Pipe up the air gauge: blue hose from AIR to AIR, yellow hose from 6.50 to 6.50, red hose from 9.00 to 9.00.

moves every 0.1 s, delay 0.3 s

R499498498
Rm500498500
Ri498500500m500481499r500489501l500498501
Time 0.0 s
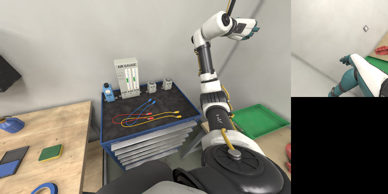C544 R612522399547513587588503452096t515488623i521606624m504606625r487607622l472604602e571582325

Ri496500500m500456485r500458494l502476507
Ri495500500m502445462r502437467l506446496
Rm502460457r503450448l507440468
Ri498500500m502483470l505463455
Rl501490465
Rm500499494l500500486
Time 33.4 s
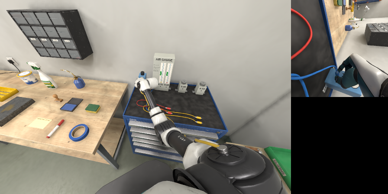C544 R488633422514565574402500518003t514533624i516557625m506545563r490543556l478542551e522618309

R500498501500501499500t502522492i503479491
Rt503525490i504476489
R500498500500500500500t503527488i504474487
hold
hold
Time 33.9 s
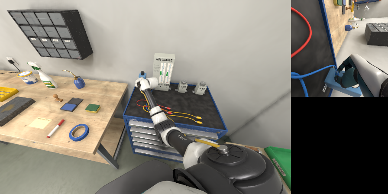C544 R488633423514565574402500518002t515534624i517556625m506545563r490543556l478542551e522617310

R501498502t504527488i505474487
R501498503
R501498504500499500500i505473486
R502498505t503528488
R502498506501499499500
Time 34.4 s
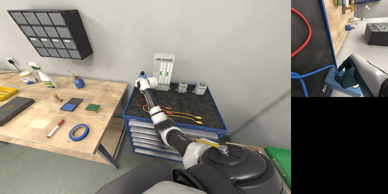C544 R488633423514566574402500518002t515534624i516556625m506545563r490543556l478542551e522617310

R502499506501499499500
R503499507501498500500
R503499507
R503499508
R503499509501499499500
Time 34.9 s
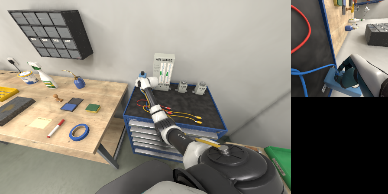C544 R488633424513566574401501516002t516534624i517556625m506545563r490543556l478542551e523616312

R504499510
R504499510501499499500
R503500509
hold
hold
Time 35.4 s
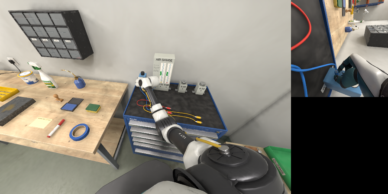C544 R489632426510566575401500514002t518534624i517556625m506545563r490543556l478542551e524615314

R502499505501501499500
R502499503501502499500
R501499501501503500500
R500499499501503500500
R500499498500503499500
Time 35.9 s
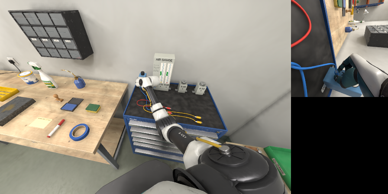C544 R489633426510566574401500513002t518534624i517556625m506545563r490543556l478542551e524614314

R500499497500502499500
R499499497
R499499497501501500500
R500498497t503525490i504476488
R500498497t502517494i502484493m500500499r500500499
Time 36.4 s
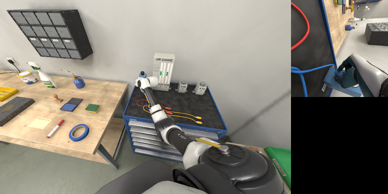C544 R488633424513566574402500517002t516534624i517556625m506545563r490543556l478542551e523616311

Rt503518494i503482493
Rt503521492i504479491
Rt503517494i503483493
Rt501506499i500494498
R499498499t500499500i499501500
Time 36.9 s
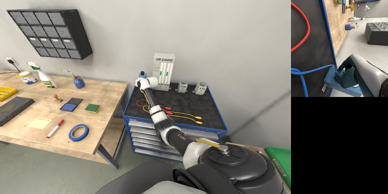C544 R488633424514565575402500518002t515534624i516557625m506545562r490543556l478542551e522616310

Rt500497500i499503500
Rt500495499i499505499
Rt500495500i499507500m500500502r500497503l501498502
Rt500497500m500500505r500498506l501498505
R499497498m500499509r500499505
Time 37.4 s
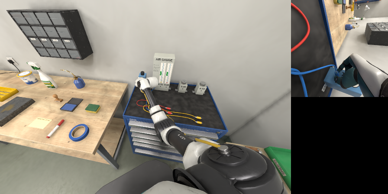C544 R488633424514565574402500518006t515531624i516559625m506545562r490543556l478542551e522616310

R499492496t500501500m500499505r500500503
R499486494r500500502l500500503
R498481489m500500502r500500502l500500503
R497477484r500500502
R496477477r500500502l500500502
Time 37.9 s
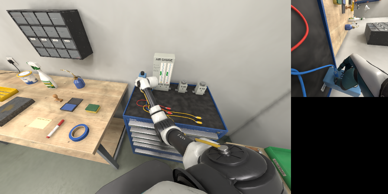C544 R488631423514565575402500518012t515528624i515566626m506544569r490541561l479539555e522616310

R495477472500499499500m500500502r500500502
R494481470m500500502r500500502
R494484472499500500500l501500501
R495488476499501500500m500500502
R496490481500501500500
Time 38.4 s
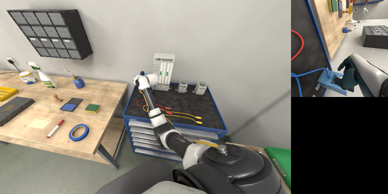C544 R486621414514565575402501517011t515528624i515566626m507544572r490541565l478539559e521619306

R498493489
R499496495
hold
hold
B500500495
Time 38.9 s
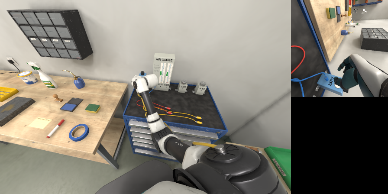C544 R485616405514565574402500518011t515528624i515566626m507544574r490541566l479539560e519623301

B500500481
B500500463
B500500449
B500500443
B500500447
B500500459
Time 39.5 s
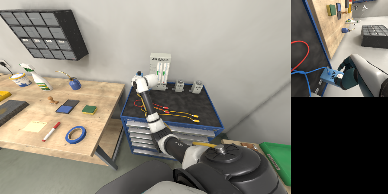C544 R485617404514565574402501518011t515528624i515566626m507544574r490541566l479539560e519623301

B500500478
hold
hold
hold
hold
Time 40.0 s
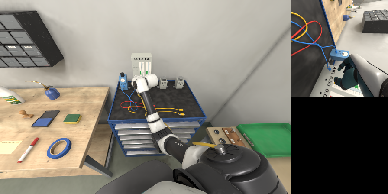C544 R485617405514565574402500518011t515528624i515566626m507544574r490541566l479539560e518623301

hold
R505499495500503500500
R510500492500507500500
R516501488501511500500
R520501485501514500500
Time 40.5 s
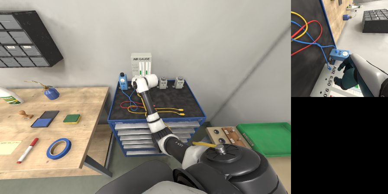C544 R485617405514565574402500518011t515528624i515566626m507544574r490541566l479539560e518623301

R527503481501518501500
R533503477501521501500
R537504474501523500500
R539504472500525500500
R540504470500527500500
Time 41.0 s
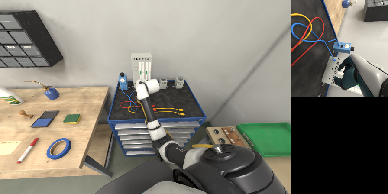C544 R496618398531565569409499541011t515529624i515566626m507544574r490541566l479539560e519627294

R540504469501528500500
R540505469501527500500
R540505469501527500500
R540505468501528500500
R539506468501528500500
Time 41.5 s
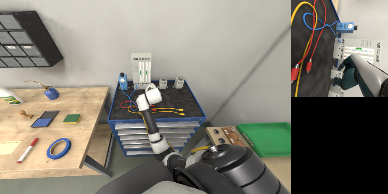C544 R518621383557565550436497577011t515529624i515566626m507544574r490541566l479539560e521634281

R537507468500527500500
R535508470500526501500
R531509473500523501500
R527509476500521500500
R520511481500517499500
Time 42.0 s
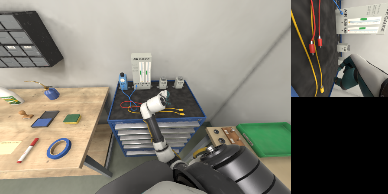C544 R538625366573566520478495597011t515529624i515566626m507544574r490541566l479539560e528637272

R514512485500512499500
R508513491500507500500
R503512496
R500508499
hold
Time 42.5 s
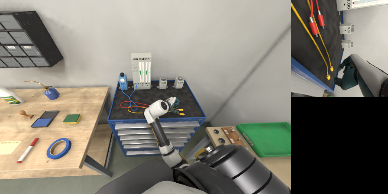C544 R550631355575566498507494600011t515529624i515566626m507544574r490541566l479539560e536638269

hold
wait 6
R498499501
hold
hold
R499498499
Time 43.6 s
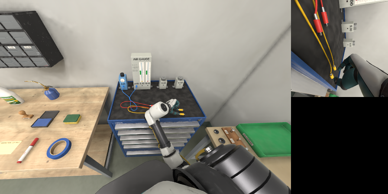C544 R551634354575566497509494599011t515529624i515566626m507544574r490541566l479539560e537638267

hold
R500499499
R504501499
R508503499
R511505499
R513507498500499500500
R513509498
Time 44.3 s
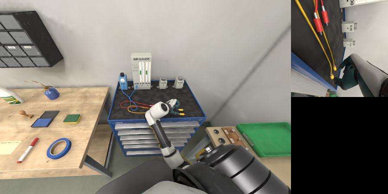C544 R552635355575566497509494599011t515529624i515566626m507544574r490541566l479539560e538638267

R511509498
R508508499
R505508499
R503506499500500499500
R502504500
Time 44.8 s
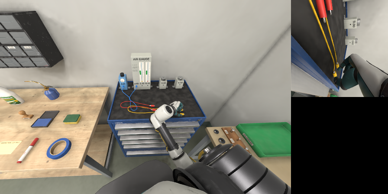C544 R558640354575567498508494600011t515529624i515566626m507544574r490541566l479539560e548637265

R501502500
R500501499
Rt500499501
R499500499t501498501
hold
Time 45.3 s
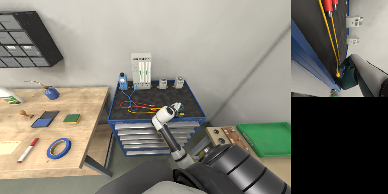C544 R560642354575566498508495600010t515530624i515566626m507544574r490541566l479539560e552637264

hold
Rt501504500i500494500
hold
Rt501504500i500494500
Rt502505500i501494500
Ri501494500
R500500500t502503499i501496498
Rt502507497i501492496m500500498r500500498l500500498
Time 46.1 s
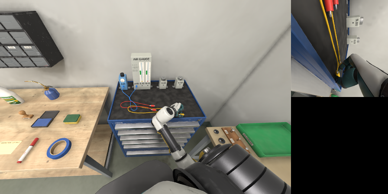C544 R560643354575566498508495600004t513533624i515560626m507544574r490541566l479539560e552637263

Rt503512496i502488495m500500497r500500497
R499500500t503513496m500500497l501500497
Rm500500497r500500497
Rm500500497r500500497l501500497
R499501500m500500497
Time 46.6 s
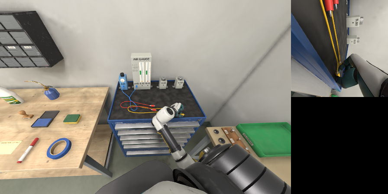C544 R560643354575566498508495600002t513534624i516558625m507544573r490541564l479539558e552637263

Rm500500497r500500497l500500498
Rm500500497l500500498
R499500500
Rm500500497r500501498l500501498
R499501500
hold
Rm500501498r499501499l500501499
hold
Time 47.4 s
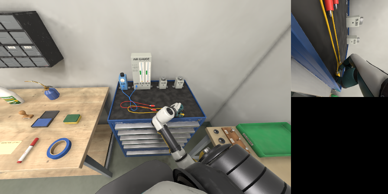C544 R560643354575566498508494600002t513534624i516557625m507544565r490541558l479540553e552637263

hold
R500493501499500500500t503515495i502487495r500501499l500501499
R502487503498499499500i503486495
R508479508496498496500t503513496i502488496r500501499
R513476512493497494500t502508498i501492498
R520477520488494491500t502507498i500494498
R525481526483491490500m500499501r500500501l501499501
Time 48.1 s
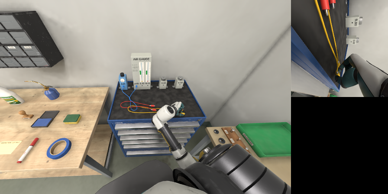C544 R561640355576565497507496600002t514534624i517558625m507545563r490543556l478542551e552636265

R529483533479488489500t501507498
R529484536478485491500t501508498i501491498
R527485537478483493500t501510497i502490497
R526487536478481495500t501511497i502488496m500501499r500500499
R524488535479479498500t501513496i502487495l500501499
